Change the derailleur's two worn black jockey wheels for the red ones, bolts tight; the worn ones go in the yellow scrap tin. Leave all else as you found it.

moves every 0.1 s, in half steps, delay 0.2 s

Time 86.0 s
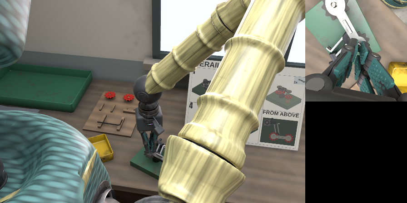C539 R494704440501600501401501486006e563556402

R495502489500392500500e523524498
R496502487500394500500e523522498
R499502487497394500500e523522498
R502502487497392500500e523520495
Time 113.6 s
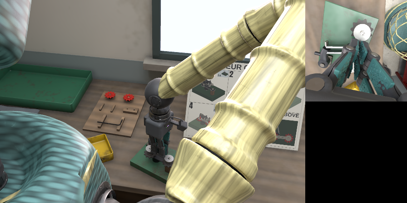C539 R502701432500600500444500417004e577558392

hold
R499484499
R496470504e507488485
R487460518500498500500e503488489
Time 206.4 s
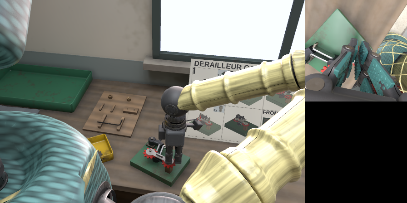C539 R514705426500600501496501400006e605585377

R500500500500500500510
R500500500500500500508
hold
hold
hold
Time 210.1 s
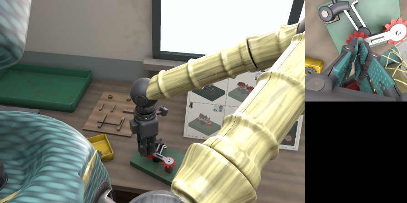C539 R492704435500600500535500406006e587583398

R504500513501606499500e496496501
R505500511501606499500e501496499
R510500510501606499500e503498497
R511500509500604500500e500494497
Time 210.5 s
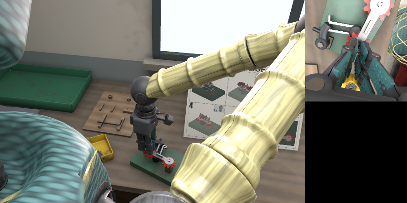C539 R492704438500600500449500414006e586583398

R511500506499602499500e500492497
R513500505500602497500e502494496
R513498502500600497500e503494494
R513498499501600499500e506496492
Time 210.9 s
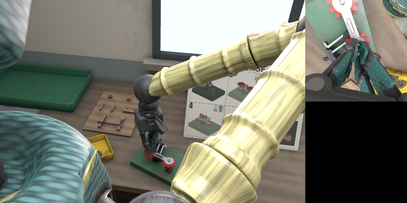C539 R494704440499600500405499467006e586582398

R513498496501600499500e503492492
R511498495499600499500e502490493
R510498493499596499500e504494493
R509498492500588497500e503494494
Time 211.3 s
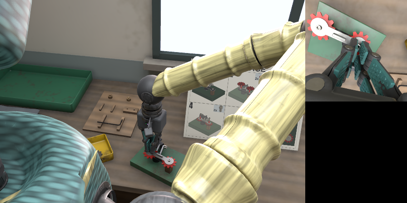C539 R497704439499600500414499551006e588581396

R506498494499566499500
R503498497499532499500
hold
hold
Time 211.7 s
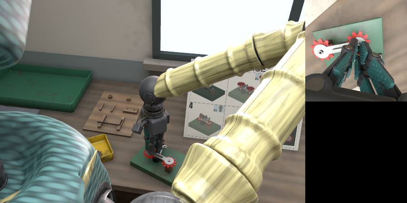C539 R498704438500600500456500590006e588580395

R501498501500500500510
R501498501500500500508
hold
hold
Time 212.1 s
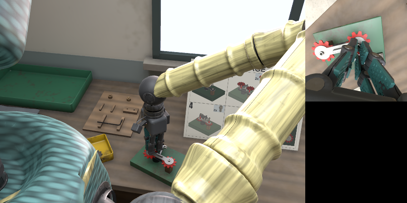C539 R498704438500600500458500591013e588580395

R499500499500494500500
R497500503500468500500
R494500506500438500500e497506506
R491500508500416500500e498510507
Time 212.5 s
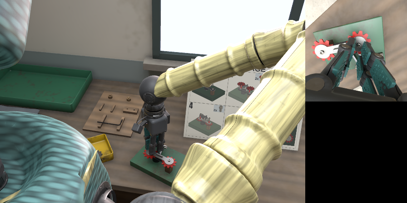C539 R498704438500600500453500588015e588580395

R490500507500404500500e498508507
R489500505500400500500e494504508
R487500501500398500500e494504508
R487500501500398500500e496506507
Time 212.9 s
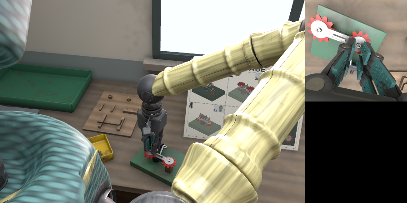C539 R497704440500600500409500541015e587581396

R487500498500398500500e497506506
R489500497499398501500e497504506
R489498494499398501500e498502504
R487498493501396501500e496504504
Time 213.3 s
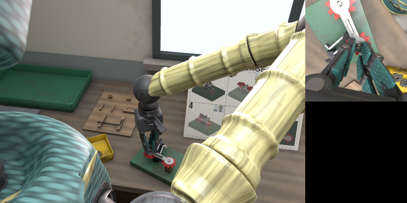C539 R494704440501600500403501474015e586582398

R490500490501394501500e499504501
R495500489500394500500e500504500
R497500489500396500500e506504497
R497500489500398500500e506502497
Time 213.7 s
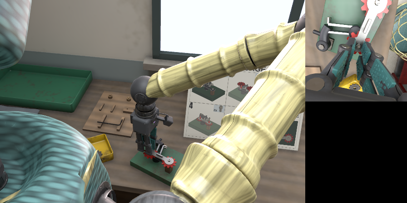C539 R492704438500600500461500408015e586583399

R499500487500400500500e503498497
R502500487500400500500e506502494
R506498489499398501500e510504490
R509498492499398501500e510502490
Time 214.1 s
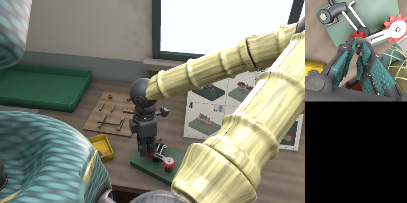C539 R492704435500600500537500407015e586583398

R510500493500400500500e509502492
R509500495500406500500e509502492
R507500496500416500485e509502492
R506500497500444500500
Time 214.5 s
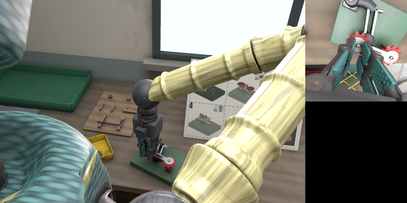C539 R494704433500600500591500459015e589584396

R503500500500476500500
R500500500
R500500500500502500500
R497500500500526500500
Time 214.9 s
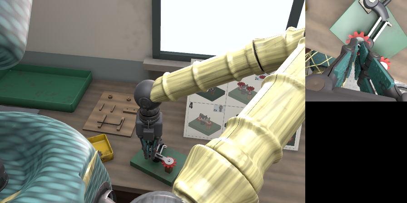C539 R495704433500600500600500492007e590584395

R493500501500558500500e494500506
R490500504500582500500e494502508
R489500505500594500500e493500510
R490500507500600500500e490500510
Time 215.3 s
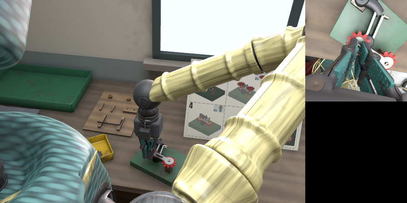C539 R494704433500600500593500463006e589583396

R493500510500602500500e488500508
R494500511500600500500e494502506
R497500511501600499500e494500506
R498500513501602499500e494498506
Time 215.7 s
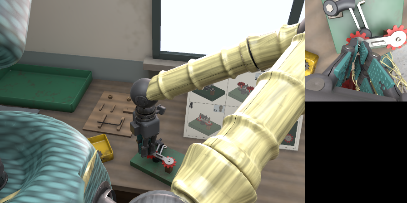C539 R492704435500600500550500414006e587583398

R501500513501602499500e497498503
R503500511501604499500e500496500
R505500511501606499500e497494500
R507500510501606499500e499492499
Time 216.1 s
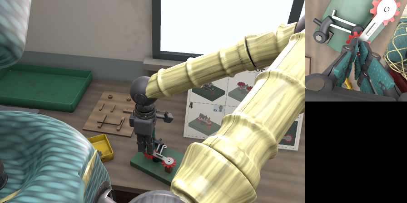C539 R492704438500600500466500406006e586583399

R510500507501604499500e500496497
R511500506501602499500e502494496
R511500503500602500500e503494494
R513500502500600500500e504496493
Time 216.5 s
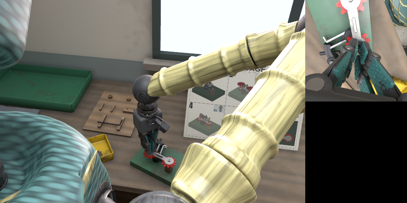C539 R494704440500600500408500460006e586582398

R513500499500600497500e503494494
R511500497500602497500e504494493
R511498495499602499500e506494492
R510498493500596500500e506496492
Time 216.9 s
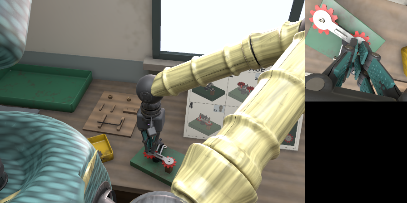C539 R496704440500600500407500536006e587581397

R507498493501586499500e503492494
R503498494500562497500e499492499
R501498499499528499500
hold
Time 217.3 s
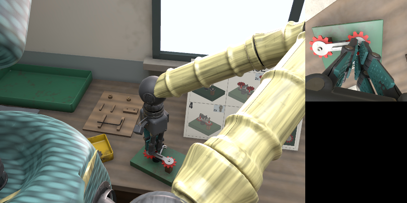C539 R498704438500600501451499587006e588580395

hold
R500498500500500500510
R500500500500500500508
hold
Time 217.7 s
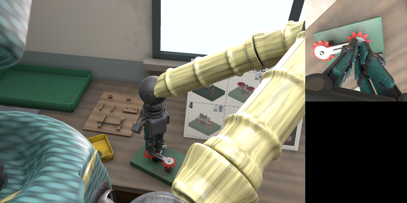C539 R498704438500600500457500590006e588580395

R500500500
R499498501500494500500
R496498504500466500500
R494500506500434500500e497504506
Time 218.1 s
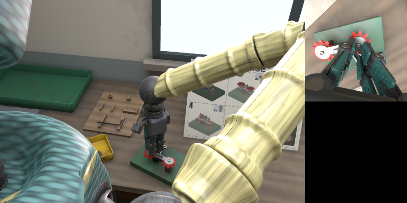C539 R498704438500600500457500590015e588580395

R493500507500414500500e496508507
R490500507500402500500e494506508
R487500504500398500500e494504508
R487500501500400500500e496506507
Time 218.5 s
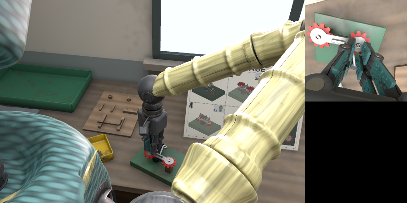C539 R497704439500600500423500564015e588580396

R489500500500400500500e496506507
R489500500499398501500e496506507
R487500498499398501500e497506506
R489500494501398501500e496504504
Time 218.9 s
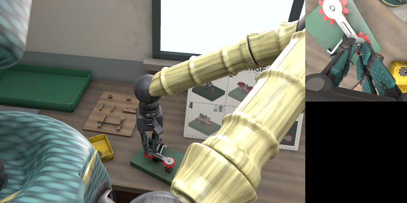C539 R495704440500600500402500482015e586582398

R490500490501396501500e501506501
R492500488500394500500e500504503
R495500489500394500500e499502501
R495498489500396500500e501502499
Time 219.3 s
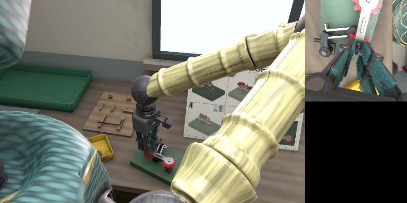C539 R492704438500600500444500417015e586583398

R497498489500398500500e503502497
R502500487500398500500e504502496
R503500489499400501500e506502494
R505500490499400501500e507502493
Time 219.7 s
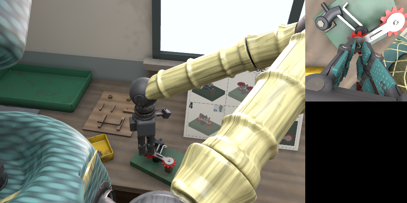C539 R492704436500600500521500402015e586583398

R509500492500398500500e509502492
R509500492500400500500e513504490
R509498495500406500500e510502490
R509500497500416500485e509500492
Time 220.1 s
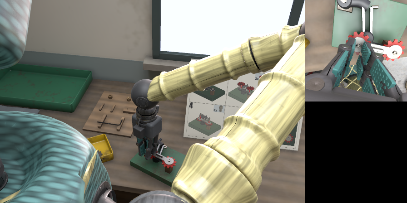C539 R493704434500600500583500445015e588583397

R506500497500448500500
R501500499500482500500
hold
R499500499500502500500
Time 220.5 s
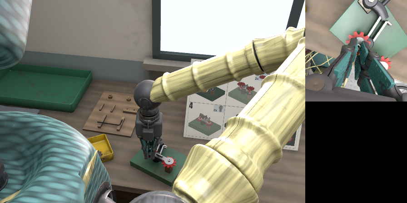C539 R495704433500600500600500491007e590584395

R496500498500528500500
R493500501500560500500e494500506
R490500504500584500500
R489500505500596500500e494500508
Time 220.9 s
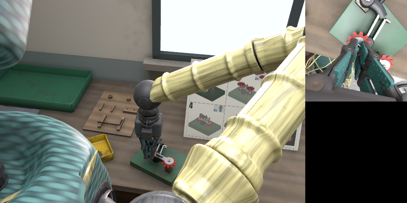C539 R494704433500600500597500477006e589583395

R490500507500600500500e494504508
R491500508500600500500e491500508
R494500511500600500500e493500507
R497500511500600500500e496500504
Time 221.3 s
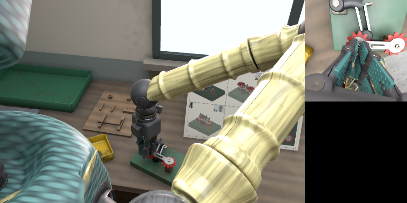C539 R492704435500600500557500418006e587583397

R498500513501602499500e496498504
R500500511501604499500e497498503
R503500511501604499500e499498501
R505500511501604499500e501496499
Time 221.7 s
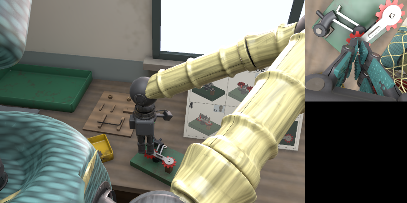C539 R492704437500600499493499400006e586583399

R507500510501606499500e499492499
R510500507501604499500e502494496
R511500506501602499500e503496494
R511500503501602499500e507496493
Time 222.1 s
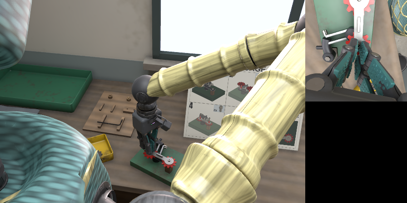C539 R493704439500600500423500437006e586583398

R511500500501600499500e503492494
R511500500500600500500e504494493
R510500496499602499500e504494493
R510498493499602499500e504494493
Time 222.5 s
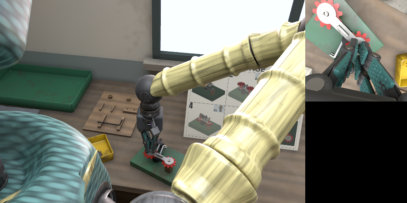C539 R496704440500600500402500519006e587582397

R507498493500594500500e506494492
R506498492500586500500e504496493
R503498494499560499500
R501498499499526499500
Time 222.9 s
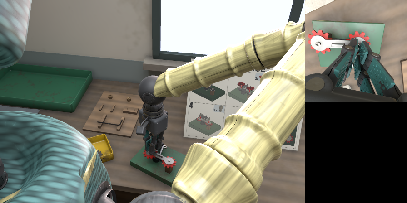C539 R498704439500600500441499580006e588581395

hold
hold
R500498500500498500510
R500498500500500500508
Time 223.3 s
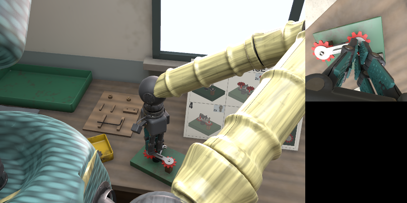C539 R498704438500600500457500590006e588580395

hold
hold
R499500501500492500500
R496502504500462500500e498504504
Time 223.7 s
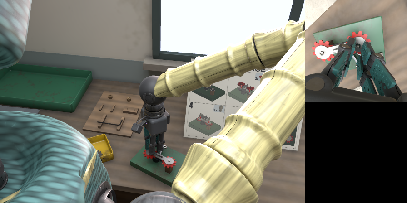C539 R498704438500600500458500591015e588580395

R494502506500432500500
R493500507500412500500e497506506
R490498507500402500500e496506507
R489500505500400500500e498508507
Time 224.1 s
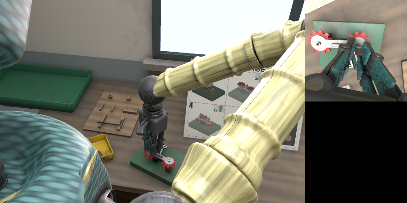C539 R498704439500600500434500575015e588580396

R489500503500398500500e494506508
R487500498500398500500e496504507
R486500497500400500500e497504506
R487500495500398500500e497506506
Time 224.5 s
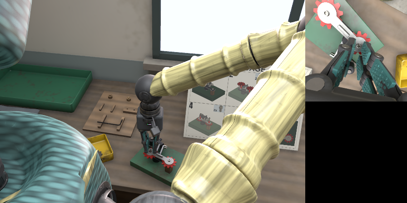C539 R495704440500600500400500499015e587582397

R489500494499396501500e498504504
R490500493499396501500e500502503
R493500490500394500500e503502500
R493500487501394501500e501502499
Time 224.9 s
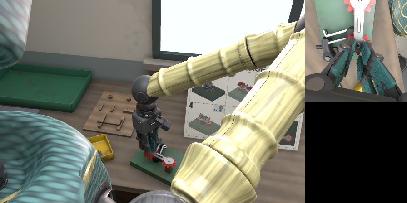C539 R493704439500600500430500428015e586583399

R496500487500396500500e506502497
R500498489500398500500e504502496
R500500489499400501500e506500494
R503500489500400500500e506502494
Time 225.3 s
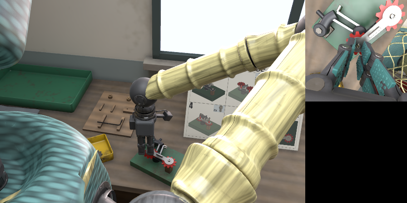C539 R492704437500600500494500400015e586583399

R505498490500400500500e512502492
R507498490500398500500e509500492
R510500493500400500500e509500492
R509500495500408500500e509502492
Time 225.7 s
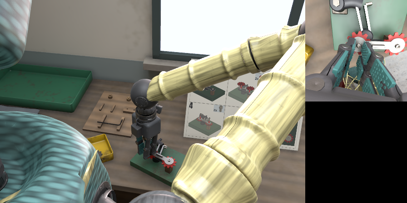C539 R493704434500600500572500431015e588584397

R507500496499420501485e509504492
R504500499499450501500
R503500500500482500500
hold
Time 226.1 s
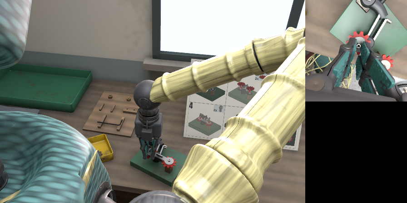C539 R494704433500600500599500484011e590584395

R499500501500504500500
R496500501500532500500
R491500503500564500500e493498507
R490500504501586499500e491502508
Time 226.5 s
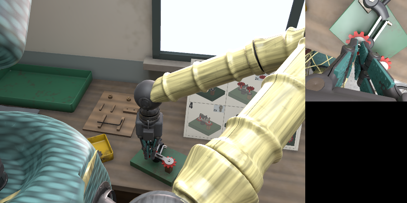C539 R495704433500600500600500491006e590584395

R490500507501596499500e490500510
R491500508500600500500e491500508
R493500510500600500500e493500507
R494500511500600500500e494500506
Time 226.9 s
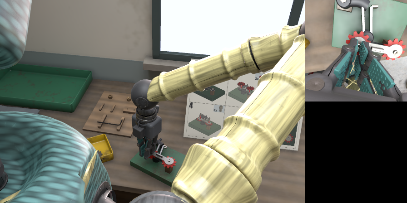C539 R493704434500600500577500436006e588584397

R497500511501602499500e498500504
R498500513501602499500e496498504
R503500511501602499500e499496501
R505500511501604499500e500498500
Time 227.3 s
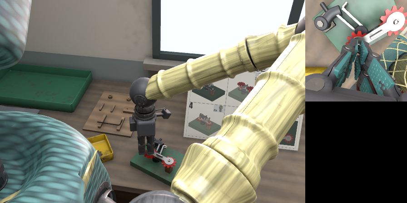C539 R492704436500600500510500400006e586584398

R507500510501606499500e501496499
R508500509501606499500e499494499
R510500507500604500500e502494496
R510500505499602499500e502494496
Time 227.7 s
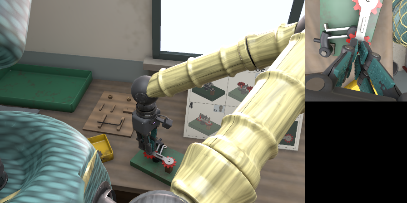C539 R493704439500600500428500431006e586583398

R511500503500600497500e502494496
R511500500500600497500e507494493
R511500497501602499500e504494493
R511500495500602500500e502492493
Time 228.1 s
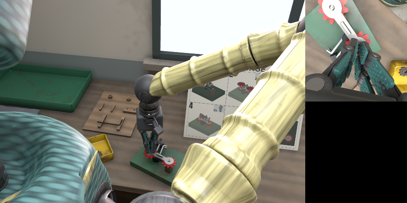C539 R495704440500600500400500492006e587582397

R510500493499600499500e504492493
R509498492499594499500e503494494
R506498492499584499500e503494494
R503498494500556500500e500496497
